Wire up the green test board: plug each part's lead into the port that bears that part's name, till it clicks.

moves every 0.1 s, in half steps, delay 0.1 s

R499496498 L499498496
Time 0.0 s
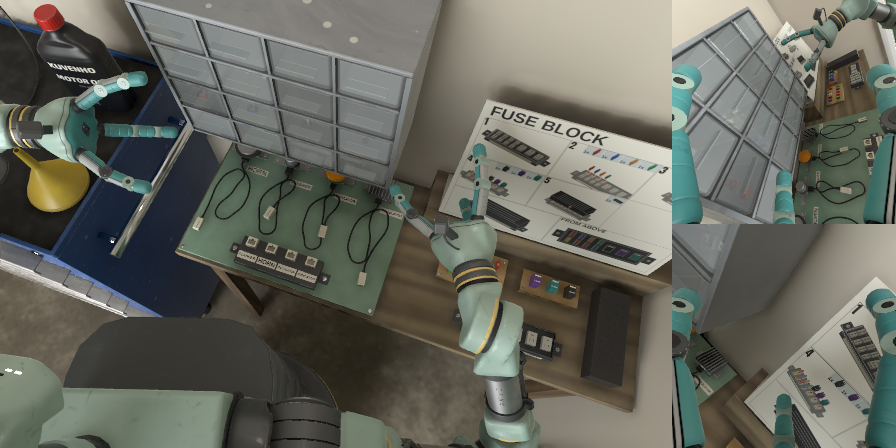C567 R543656337489515598599493512142t500418647i571541647m429541647e562696230 L432631346600507497497510401142t500582647i571459647m429459647e330672317

R499494498 L499494496
R499484498e501486502 L497484497e503488501
R497470497e501472502 L497468499e503472501
R497452497e501454502 L497452499e503456501
R497440497e504444505 L499440496e501444502
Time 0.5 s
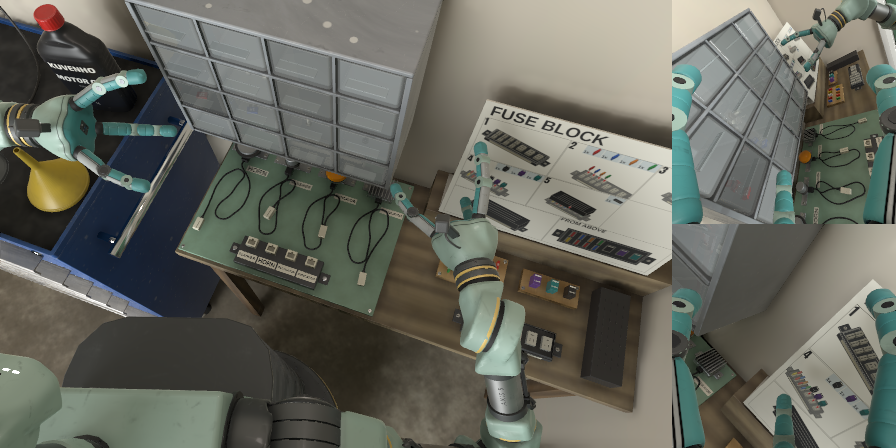C567 R543654337489515598599493512142t500418647i571541647m429541647e563694230 L432629346600507497497510401142t500582647i571459647m429459647e330671317

R499434496e507438506 L499436496e501440504
R499436498e505442507 L499438496e501444504
R499442498e503444503 L497444499e503448501
R499446498e501448502 L497446499e503450501
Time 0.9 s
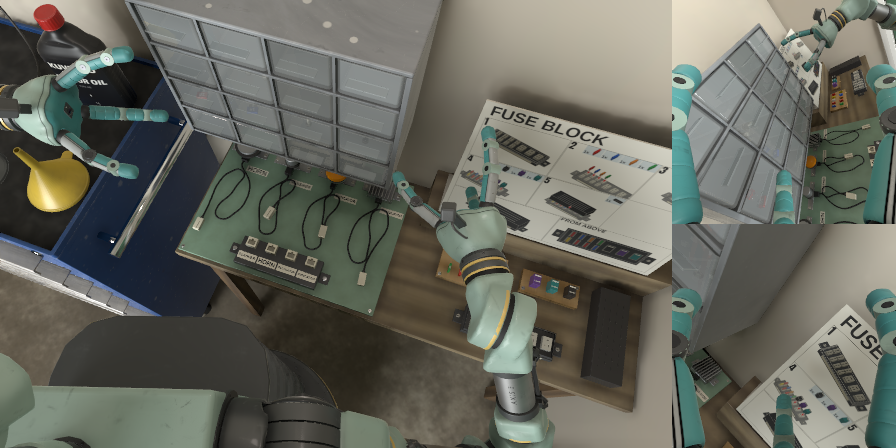C567 R543644337489515598599493512142t500418647i571541647m429541647e563684231 L432619345600507497497510401142t500582647i571459647m429459647e330661318

R499446496e501448502 L497446499e502450499
R499444496e501448502 L499446496e503450501
R497444497e501446502 L499446496e502448499
R497444497e501444502 L499444496e500446500
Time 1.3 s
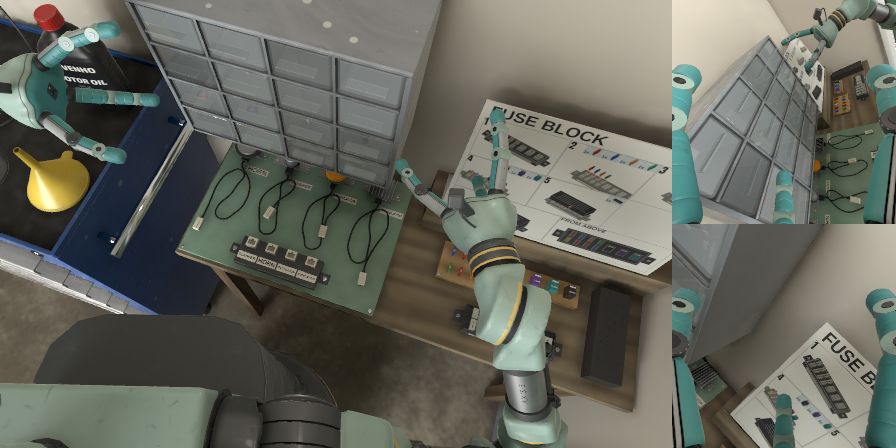C567 R543635337489515598599493512142t500418647i571541647m429541647e563675231 L432610346600507497497510401142t500582647i571459647m429459647e330652318

R497444497e501446502 L497446497e500448500
R499446496e501448502 L497446497e500450500
R499448498e501450502 L497448497e502452499
R499450498e498452501 L499452496e502452499
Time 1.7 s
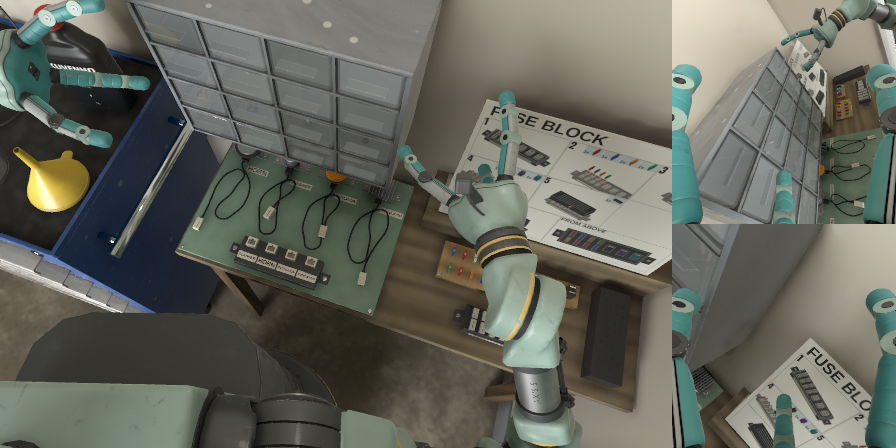C567 R543626337489515598599493512142t500418647i571541647m429541647e564666231 L432600346600507497496510401142t500582647i571459647m429459647e330643318

R497460499e492458497 L499460496e500458496
R497472497 L499474496
hold
R499496496
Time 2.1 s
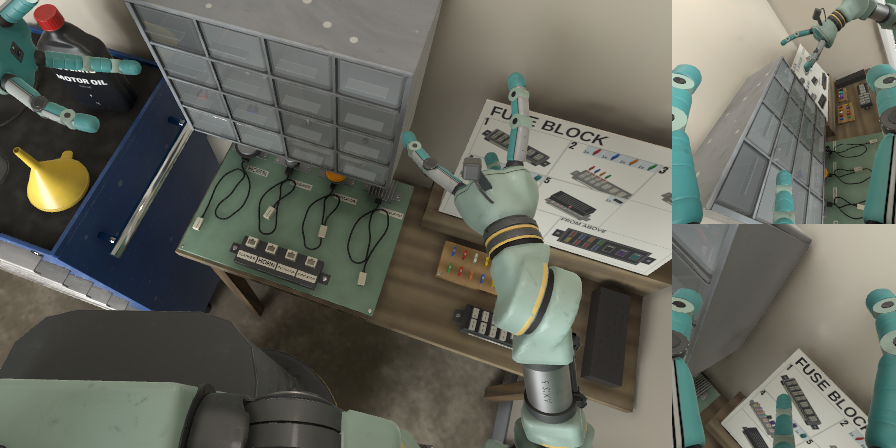C567 R543618337489515598599493512142t500418647i571541647m429541647e563658230 L432593345600507497496510401142t500582647i571459647m429459647e330635317

hold
hold
hold
hold
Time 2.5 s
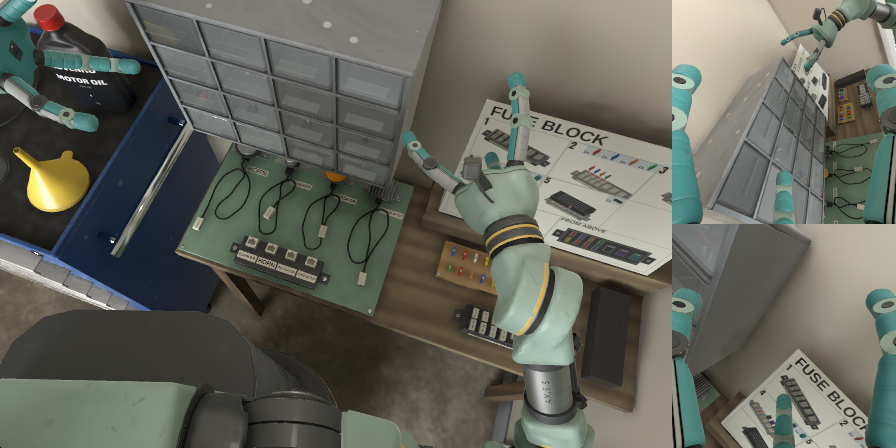C567 R543619337489515598599493512142t500418647i571541647m429541647e562658230 L432594346600507497497510401142t500582647i571459647m429459647e329635317

B498499495
B493498482
R499496496 L499496496 B485497463
B479496446
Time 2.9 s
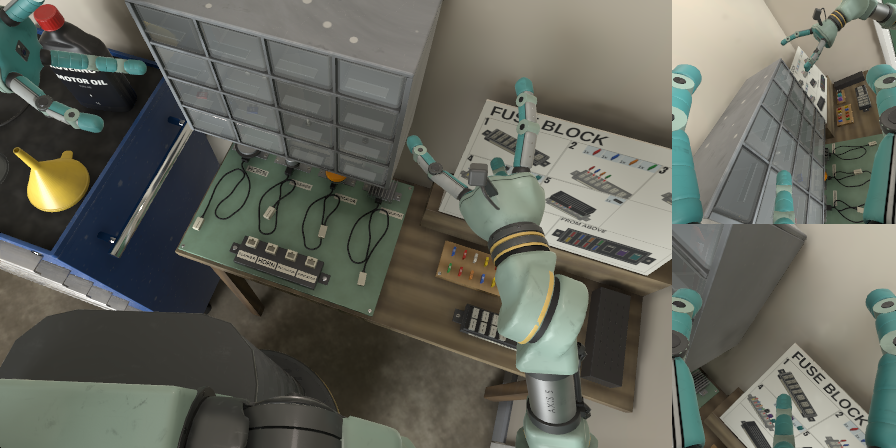C567 R546619333492515599599493509142t500418647i571541647m429541647e563658227 L435594345600507494494510401142t500582647i571459647m429459647e331635318

B474494434
B472494429
B472494431
B476495439
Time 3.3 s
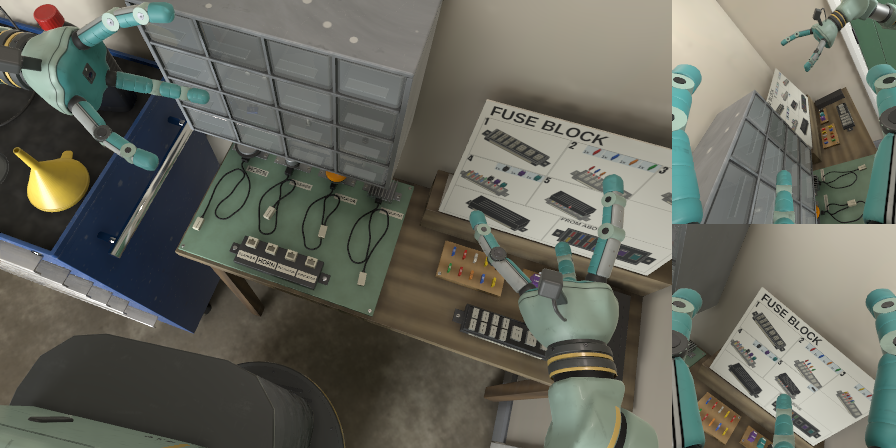C567 R564618299509514599599493492142t500418647i571541647m429541647e561659195 L457593331597507477476510403142t500582647i571459647m429459647e348635324

B481496452
B488498470
hold
hold
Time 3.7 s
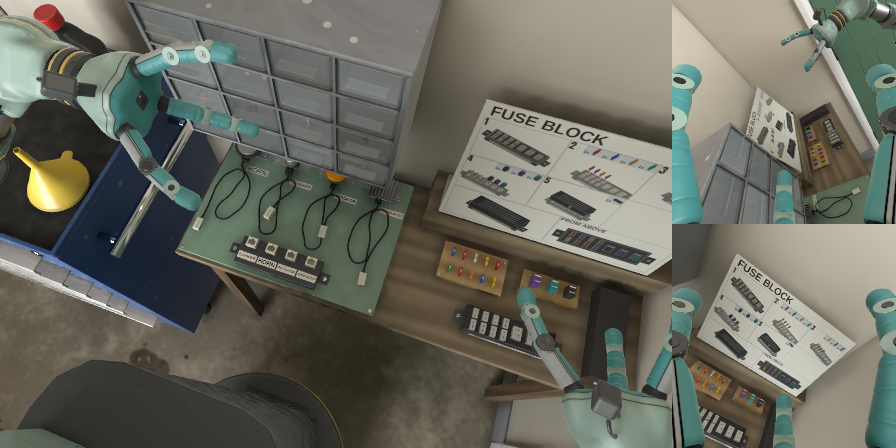C567 R572618277521514597598493480142t500418647i571541647m429541647e556658171 L469593320594507465465510407142t500582647i571459647m429459647e363635327

hold
hold
hold
hold
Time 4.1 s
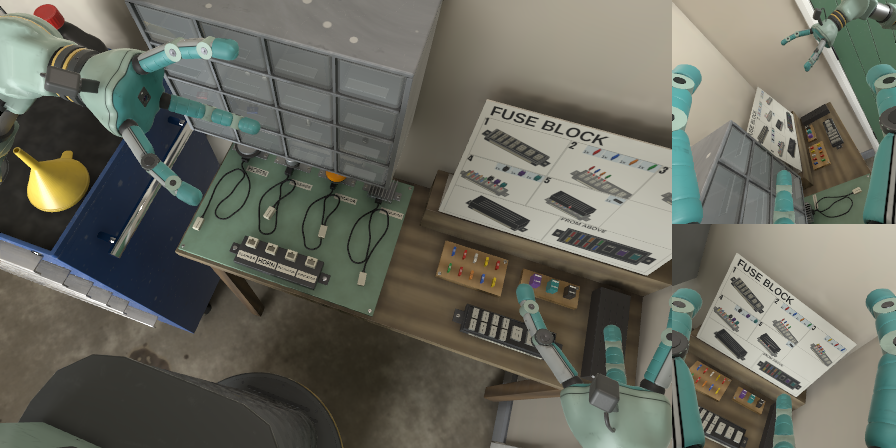C567 R572619278521515597598493480142t500418647i571541647m429541647e556658170 L469594322594507465465510407142t500582647i571459647m429459647e363635327

hold
hold
hold
hold
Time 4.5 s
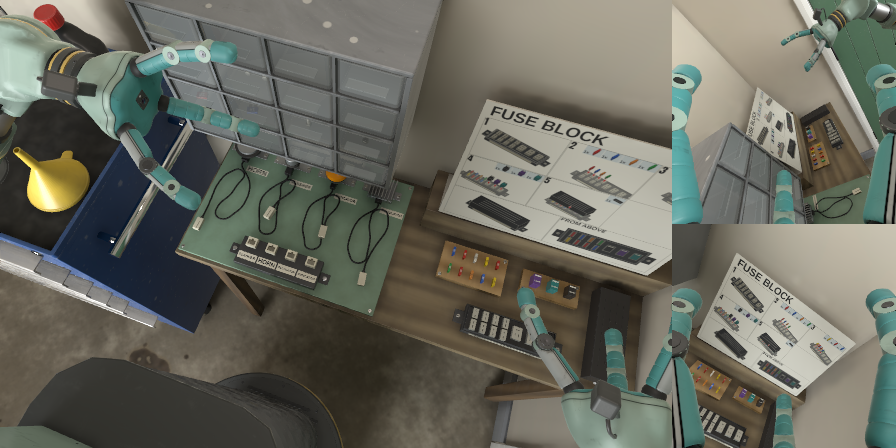C567 R572618277521515597598493480142t500418647i571541647m429541647e556658170 L469593321594507466465510407142t500582647i571459647m429459647e363635327

hold
hold
Le494494500
Le479474502
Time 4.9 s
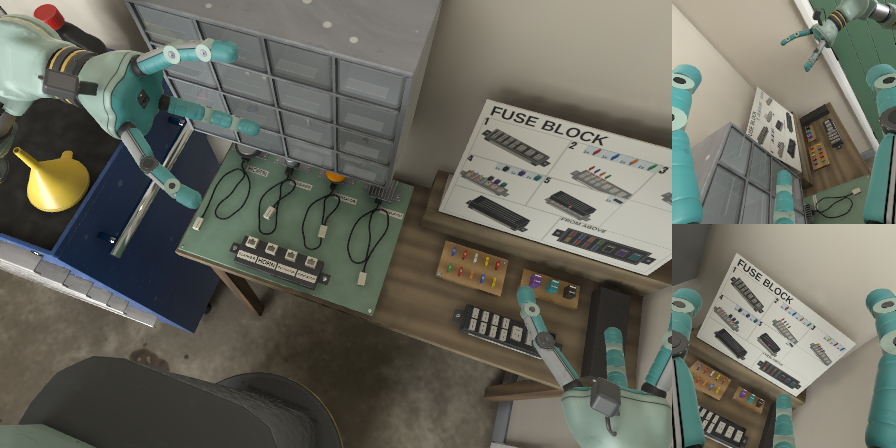C567 R572618278521515597598493480142t500418647i571541647m429541647e556658170 L469593321594507466465510407142t500582647i571459647m429459647e363635327

Le467454502
Le458442502
Le461440500
Le461438498
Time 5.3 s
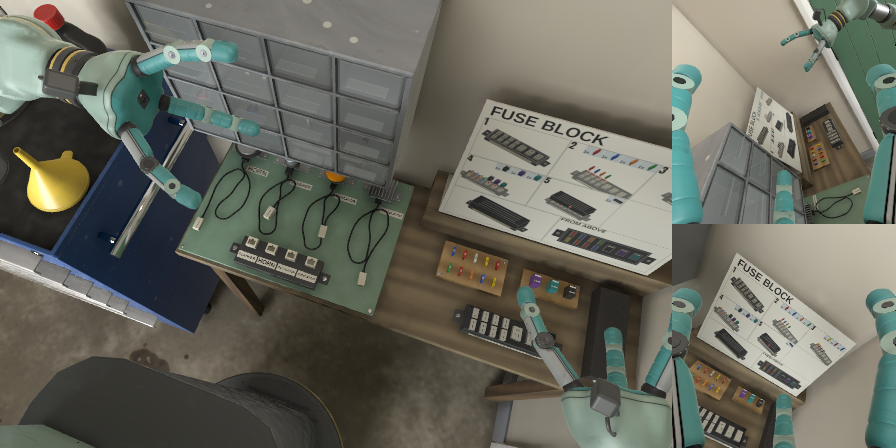C567 R572618278521515597598493480142t500418647i571541647m429541647e556658170 L469593321594507466465510407142t500582647i571459647m429459647e358629327

Le464440497
Le473438498
R497500499t500507500i494497500m506497500 L497500499t500493500i494503500m506503500e480452497
R494502500498498501500t500512500i490494500m510494500 L497506499496496500500t500488500i489506500m511506500e481474495
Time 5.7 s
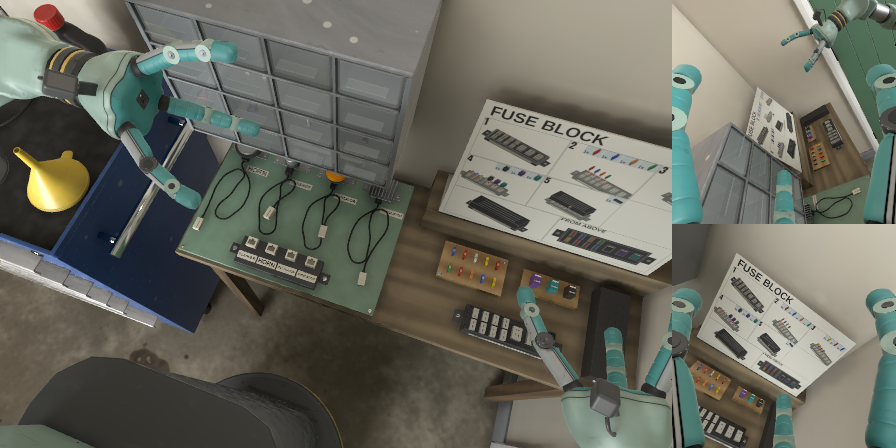C567 R571618278521515597598493480142t500418647i571541647m429541647e556658170 L469593321594507465465510407142t500582647i571459647m429459647e352618327

R486510501497496503500t500511500i490494500m510494500 L500520500488490498500t500489500i490506500m510506500
R475518503495492504500t500509499i491495499m509495499 L503536501481482497500t500491500i491506500m509506500
R466528507493490505500t500506500i491495500m509495500 L505552502473474498500t500494500i490506500m509506500
R461536509491486506500t500505500i490495500m510494500 L507564502468468495500t500495500i490506500m510506500
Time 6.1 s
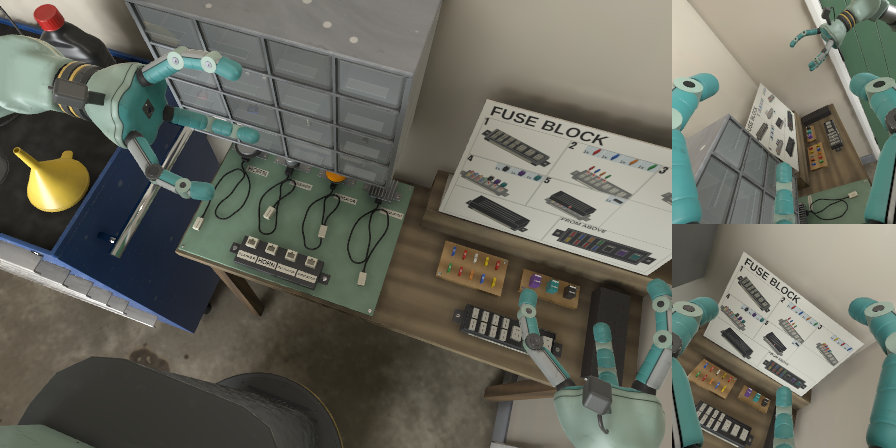C567 R569621278518517597598494483117t500433647i557533647m443533647e556658170 L470597322596504471471504404118t500568647i558467647m442467647e348616325

R457540510490484508500t500505500i490494500m510494500 L509570501464464495500t500495500i490505500m510505500
R455542511490484508500t500507500i490494500m510494500 L511574500461464494500t500493500i490505500m510505500
R455542511490484508500t500508500i490494500m510494500 L509574501461462494500t500492500i490506500m510505500e496450501
R455544511488484509500t500508500i490494500m510494500 L510574503461462494500t500492500i490506500m510506500
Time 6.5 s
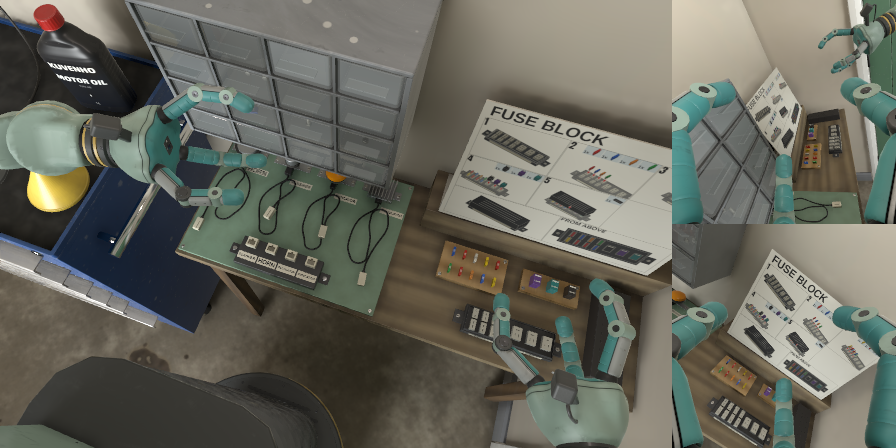C567 R562628281509523597600498492094t500440647i546526647m454526647e555659169 L472610323600497491491483402095t500560647i546473647m454473647e343617323

R455546511488484509500t500508500i490494500m510494500 L509574505462460496500t500492500i490506500m510506500
R455544511488484509500t500509500i490494500m510494500 L509576505462460496500t500491500i490506500m510506500
R455544511490484508500t500509500i489494500m511494500 L509576505462460496500t500491500i489506500m511506500
R455542511490484508500t500511500i489494500m511494500 L510576505460462496500t500489500i489506500m511506500
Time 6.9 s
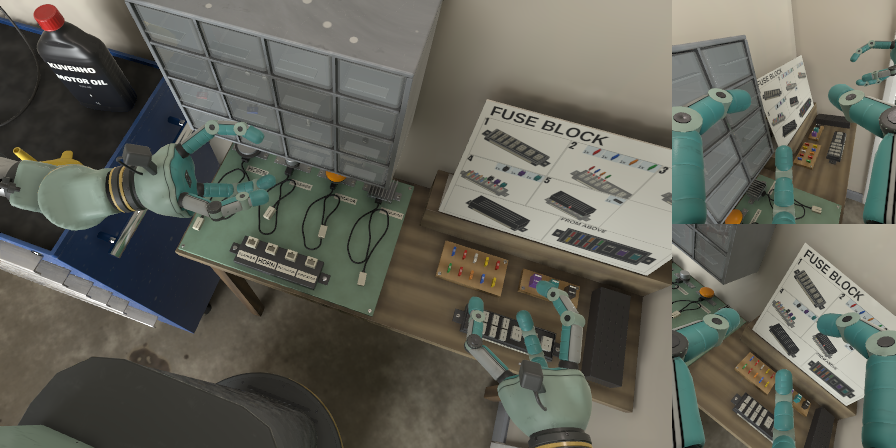C567 R554637283498529596600503501069t500451647i534520647m466519647e554660169 L474623324599495515512460409069t500549647i534481647m466480647e346611325

R455544511488484509500t500512500i489494500m511494500 L510574505462462496500t500488500i489506500m511507500
R455542511488484509500t500512500i494496500m506496500 L512574502462462496500t500488500i489507500m511507500
R455544511488484509500t500513500i495497500m505497500 L510574503462460496500t500487500i495503500m505503500
R453544512490484508500t500513500i496498500m504498500 L512572502462460496500t500487499i495503499m506503499
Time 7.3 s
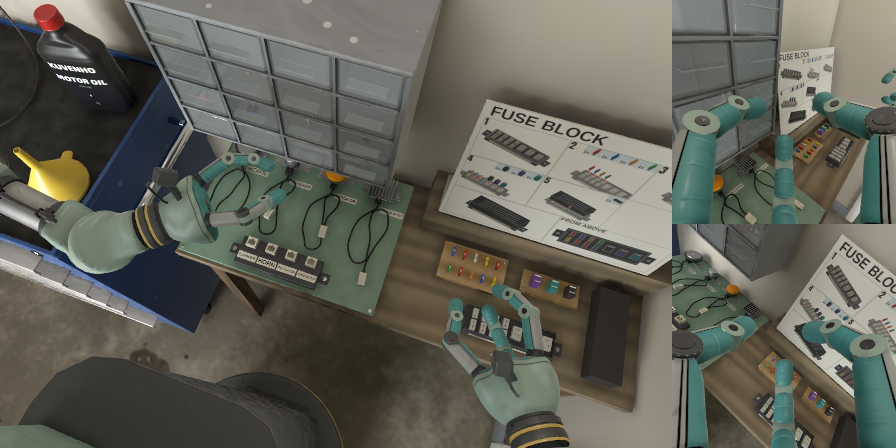C567 R547645285488535593599508510042t500465647i523513647m477513647e555660170 L476636326593499537529440425040t500535647i521488647m479488647e355622327

R453544512490484508500t500502499i495497498m505497498 L512572504462460496500t500487499
R453542512490484508500t500509497i486492494m514492494 L512572504462462496500t500495498i490506496m510506496
R455542511488484509500t500502499i498499499m502499499 L511574506461462494500t500499500i499501500m501501500e565592479
R455544511488484509500t500511497i491495496m509495496 L510572505461462494500t500497499i497502499m503502499
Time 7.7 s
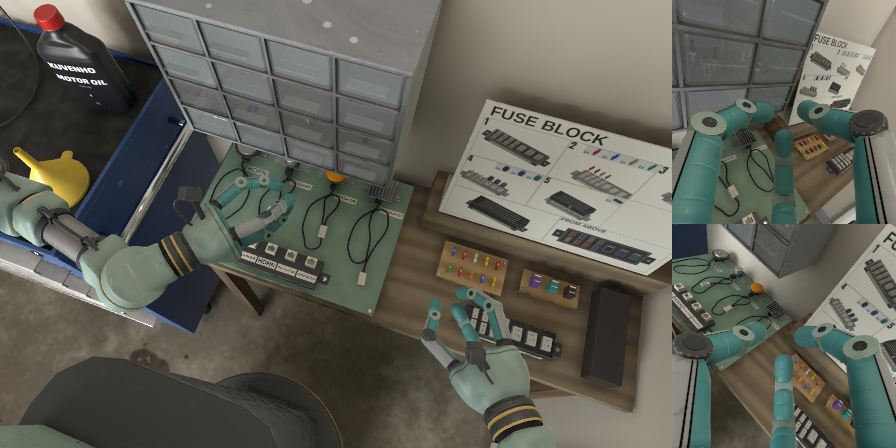C567 R539653288477539589597514518021t500476645i514508644m486508644e555661172 L478649327582508557542425449021t500522646i515492645m486492645e366639327

R455544511488484509500t500498502i507504503m493504503 L510572505461460494500t500488496i489506494m512507494
R453544512490484508500t500499502 L512572504462460496500t500498501i502499501m498499501
R453544512490484508500e499516530 L513572506462462496500t500496499i495503498m505503498
R454544514490484508500 L513572506462462496500t500505503i508495504m491495504
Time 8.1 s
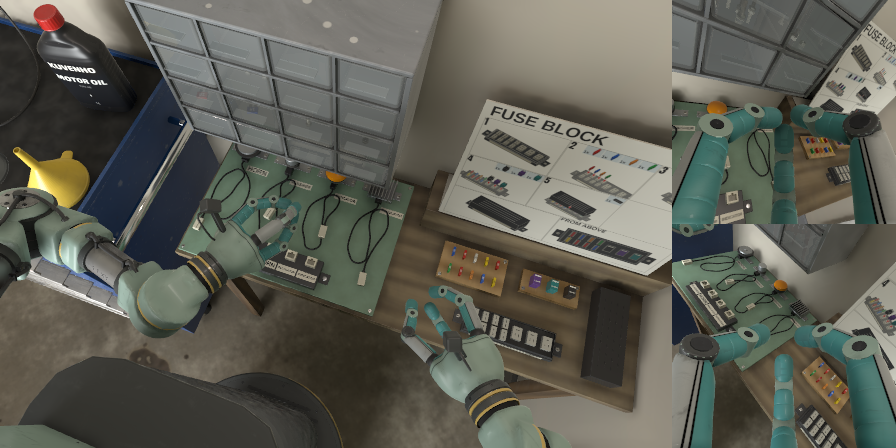C567 R531661290467543584594521526027t500477647i518511646m482510646e556661175 L480663329568521571548415479012t500517645i511494644m490494644e377655321

R454544514488484509500 L511572506461462494500
R454542514488484509500 L511572506461460494500
R453542512490484508500 L511572506461462494500
R455544511490484508500 L511572506460462496500
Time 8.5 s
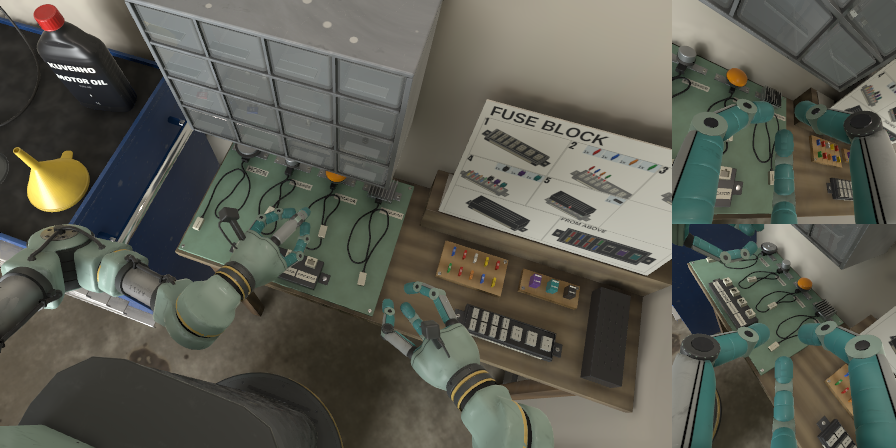C567 R523669292457547577590528533029t500477647i520512646m480511646e556664180 L482676331552536578546412510023t500520647i517490646m483491646e387668311

R453544512490484508500 L511570506460462496500
R454544514488484509500 L514570508462462496500
R454544514488484509500 L514572508462462496500
R454544514488484509500 L512572508461462494500
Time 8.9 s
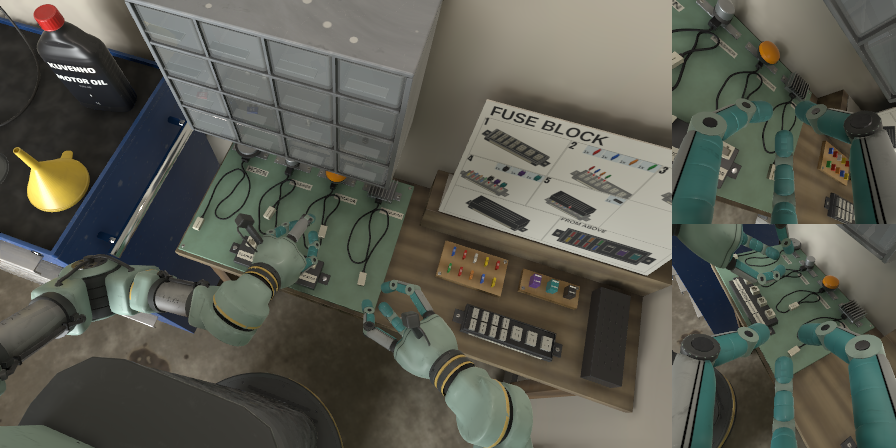C567 R515677294447549570585534540030t500477647i520512646m480511646e555667185 L484689332535553577539417540024t500520647i517490647m483490647e396678301

R455542511490484508500 L510572509462462496500
R457538510492486507500 L511574511465466494500
R464534508491488506500 L510576515471472496500
R472524507493492505500 L510572520479478495500
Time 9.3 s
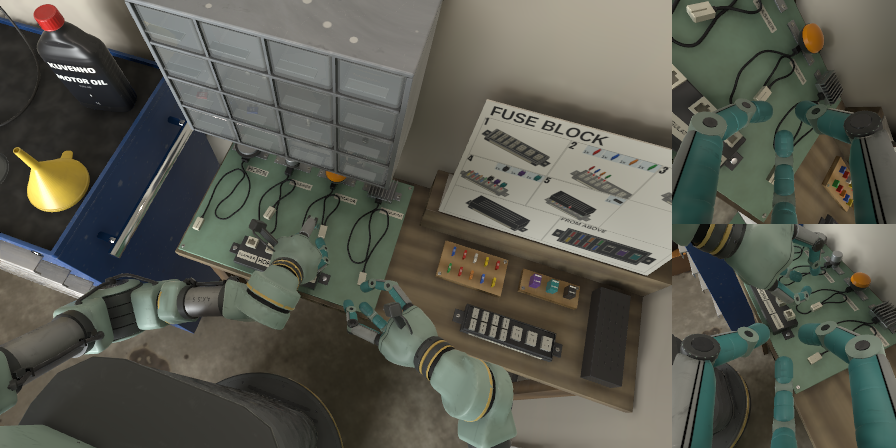C567 R508685297439549562579541545030t500477647i520512646m480511646e554670191 L486703334521569569525428564024t500520647i517490647m483490647e406682293

R483514505 L507564523486486497500
L505550519
R496500500500498500500 L501532514
L498514507500500500500
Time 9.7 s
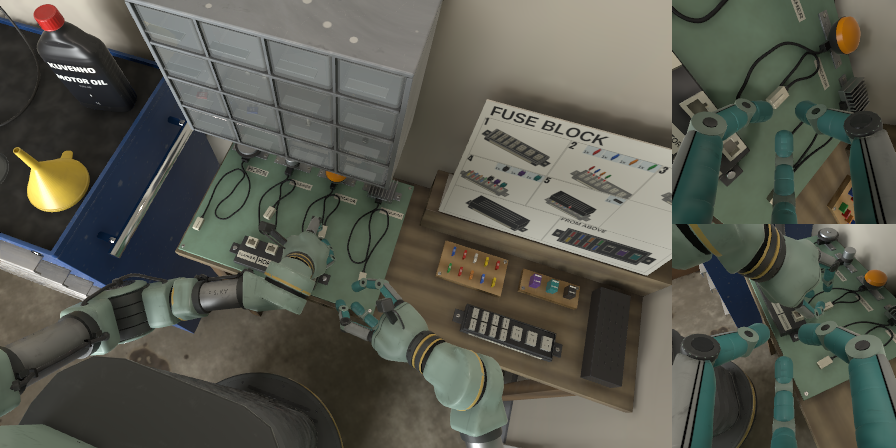C567 R505688297436550559577543546030t500477647i520512646m480511646e553672194 L488714337517574565519433572024t500520647i517490647m483490647e409682292

hold
L497498499
R497498499
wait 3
R495496498 L497496497
R495494498
L497496497
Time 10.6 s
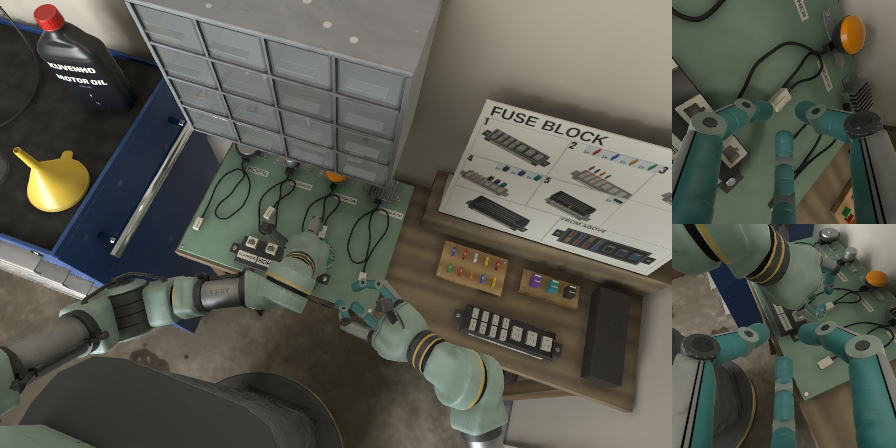C567 R505688297436550559577543547030t500477647i520512646m480511646e553672195 L488716338516574565519433572024t500520647i517490647m483490647e409681293

L497496497
hold
hold
L500504506
L503512514
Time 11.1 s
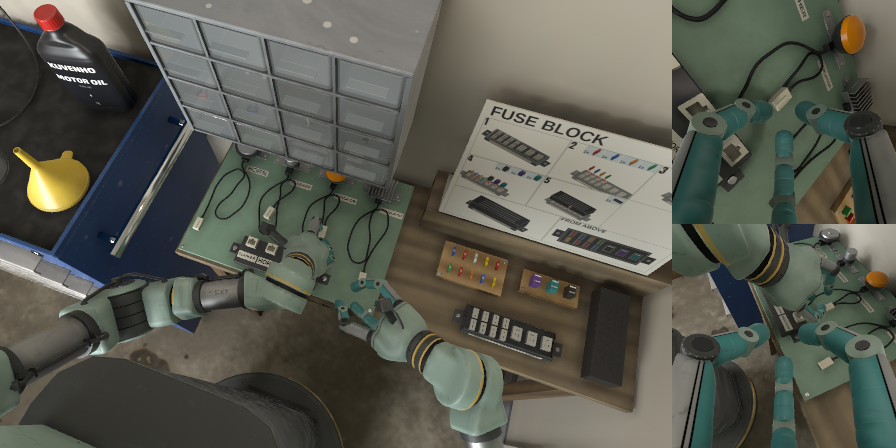C567 R505688297436550559577543547030t500477647i520512646m480511646e553672195 L488715338516574565519433572024t500520647i517490647m483490647e409682292

L508526527500498500500
L511534532
L511536532
L508530525
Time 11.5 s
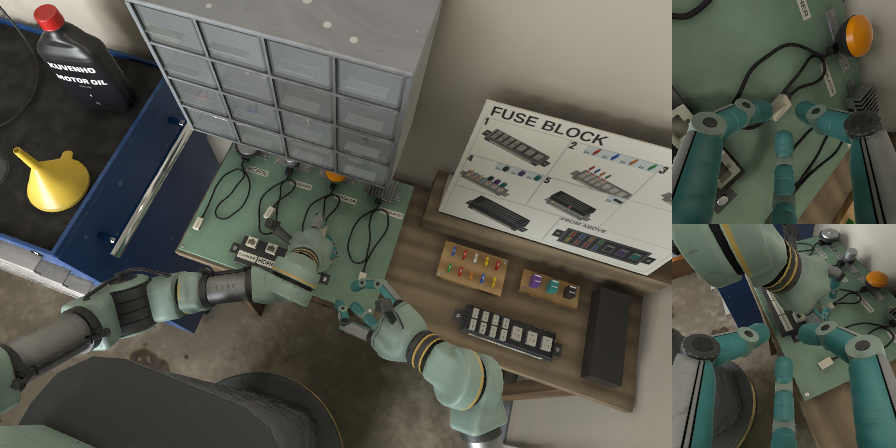C567 R505688297436550559577543547030t500477647i520512646m480511646e553672195 L489720342516574565518433572024t500520647i517490647m483490647e410680294

L503522514
L500514506t500495500i497502500m504502500
L499512503t500494500i496503500
L498510501t500494500i496503500m505503500
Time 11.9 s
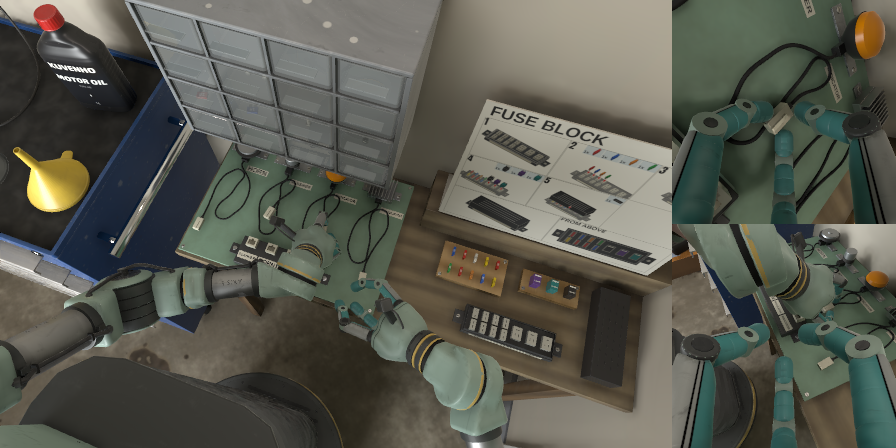C567 R505688297436550559577543547030t500477647i520512646m480511646e553672195 L491725345516574565518433572020t500518647i516491647m484491647e412678295

Lt500499499i499501499m501501499
L497502499t500497498i494502497m506503497
R497498499 Lt500492496i489504494m511504494
Lt500488494i484507491m516507491
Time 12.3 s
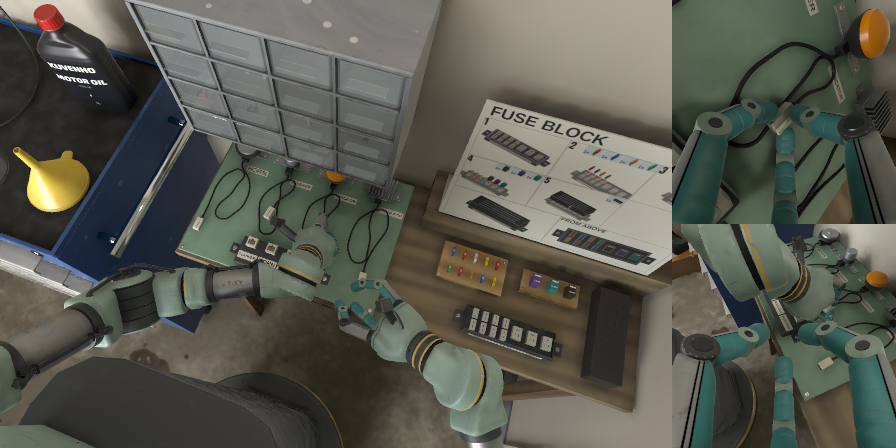C567 R505688297436550559577543547030t500477647i520512646m480511646e553672195 L491726345516574565518433572014t500514646i514494646m487494646e412678295

L497498499500498500500t500488493i483508490m517508490
Lt500490494i483507490
Li483507490m517507490
L497498499t500493496
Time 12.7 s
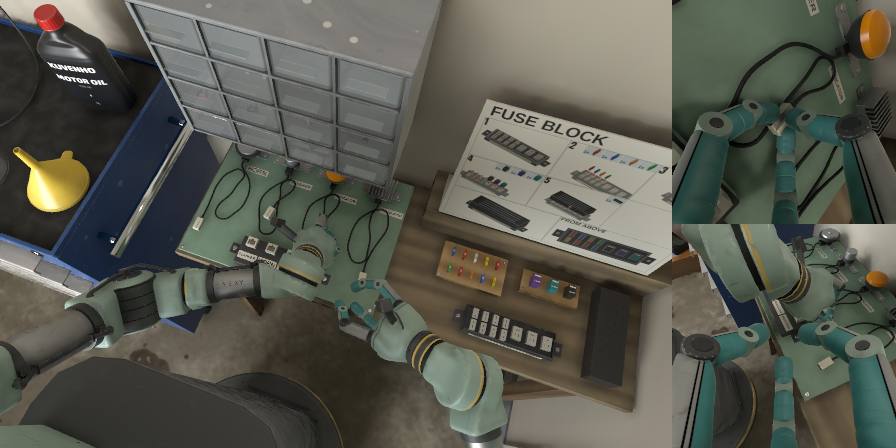C567 R505688297436550559577543547030t500477647i520512646m480511646e553672194 L491726345515574565518433572009t500510644i513495645m488495645e412678295

R494498507503496501500 L496490495m518506490
R491498514506492500500 L494480491499502498500t500493497
R482500531513482501500 L492464486501506497500i482506490
R475498546522474500500e486518563 L490450480503512497500
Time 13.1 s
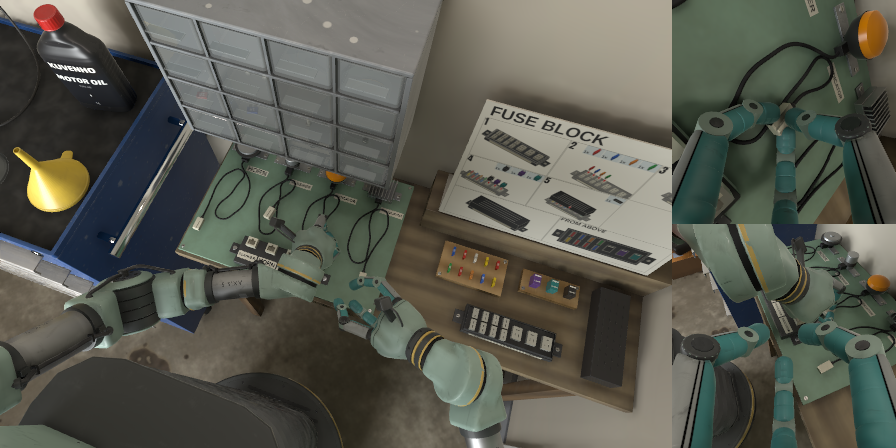C567 R504688299434548558575543550030t500477647i520512646m480511646e552672196 L490724344516574565518433572009t500510644i513495645m488495645e412679295

R468500562527464502500e480522587 L488444475507524495500
R465500570531458503500 L485442474510538494500
R465502570531458503500 L481448473514554492500m519505489
R467500564529464502500 L479450474518564491500e389462563
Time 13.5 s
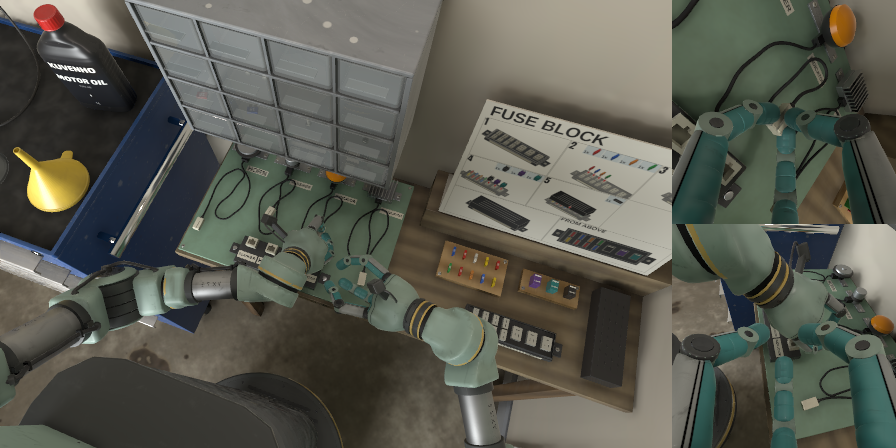C567 R499688309422539549562534571030t500477647i520512646m480511646e550676208 L489715340528571565526430566009t500509644i513495645m488495645e404679297

R474498549522474500500 L476456473519570488500
R480496531515482500500 L476456473521572488500i481505490
R489498515508490499500 L478458472519574488500t500494497
R495498504 L479456474521574488500
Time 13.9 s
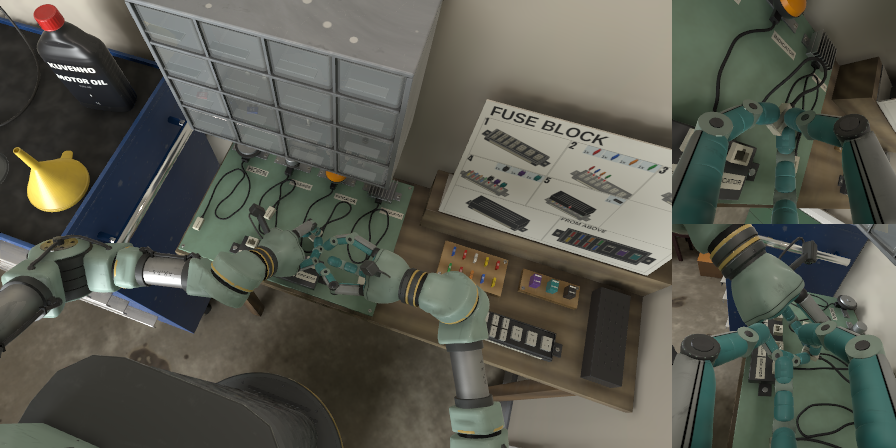C567 R495688317415532541549525583030t500477647i520512646m480511646e547676222 L486708336557561555544421543008t500509644i513495645m488495645e385673307

L480456476519574488500
L480456478519574488500m519504490
L480454478519574488500m520504489
L481456479518574486500i480505489
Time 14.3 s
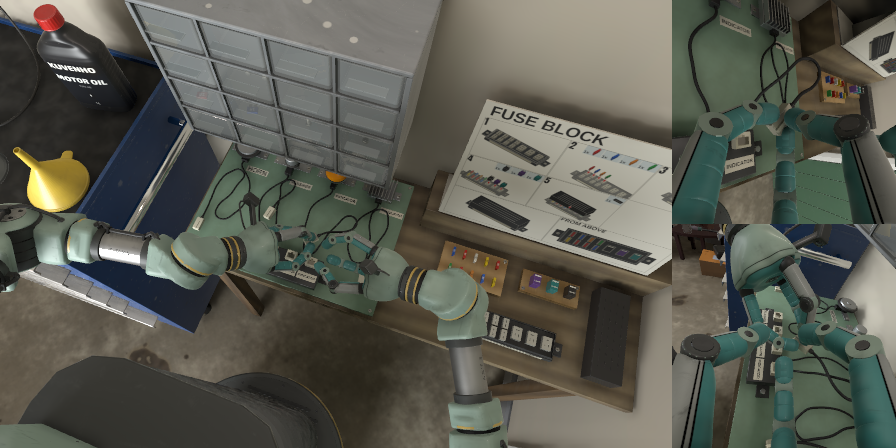C567 R495688317414532540549524584030t500477647i520512646m480511646e547676223 L484701331579552532551415512008t500509644i513494645m488495645e369659316

L483456479518574486500t500495497
L483456479518572486500
L484456481519568488500
L485462484518560491500
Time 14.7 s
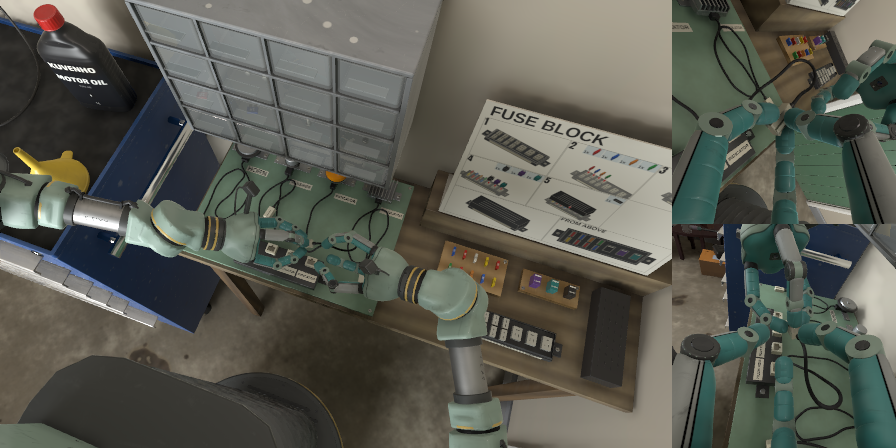C567 R495688318414533540549524584030t500477647i520512646m480511646e547676223 L481694326590544501543411482008t500509644i513494645m488494645e364642324

L491470488512546493500
L494480491509532494500t500496498
L495488493504518499500
Lm520504489
